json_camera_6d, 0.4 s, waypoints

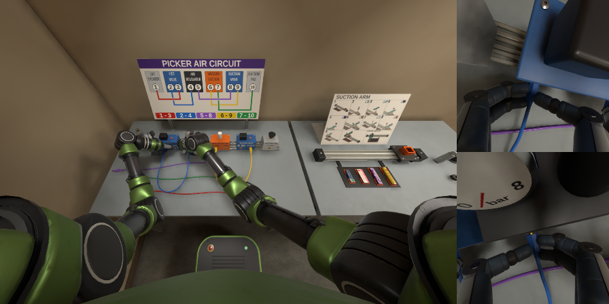R -228 -1 896, -11 27 96, 97 22 5, 5, tips 0 -9 126, 12 13 132, -12 14 131. L -371 -1 895, 11 28 95, 97 -23 -4, 5, tips 0 9 126, 12 -13 132, -12 -14 131. Base. Head 0 56. Camera 773, 0 -56 -83
{"right": {"position": [-0.228, -0.001, 0.896], "rotation": [0.194, -0.938, 0.287, 0.975, 0.217, 0.050], "gripper": 0.005, "thumb": [0.000, -0.009, 0.126], "index": [0.012, 0.013, 0.132], "middle": [-0.012, 0.014, 0.131]}, "left": {"position": [-0.371, -0.001, 0.895], "rotation": [-0.208, -0.931, 0.300, 0.972, -0.230, -0.039], "gripper": 0.005, "thumb": [0.000, 0.009, 0.126], "index": [0.012, -0.013, 0.132], "middle": [-0.012, -0.014, 0.131]}, "base": [0.000, 0.000, 0.000], "head": [0.000, 0.971]}

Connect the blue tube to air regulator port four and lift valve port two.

{"right": {"position": [-0.228, -0.013, 0.903], "rotation": [0.196, -0.939, 0.283, 0.974, 0.220, 0.052], "gripper": 0.000, "thumb": [0.000, 0.006, 0.116], "index": [0.012, -0.004, 0.121], "middle": [-0.012, -0.001, 0.122]}, "left": {"position": [-0.371, -0.013, 0.902], "rotation": [-0.208, -0.933, 0.295, 0.973, -0.229, -0.039], "gripper": 0.000, "thumb": [0.000, -0.006, 0.116], "index": [0.012, 0.004, 0.122], "middle": [-0.012, 0.001, 0.122]}, "base": [0.000, 0.000, 0.000], "head": [0.000, 0.971]}
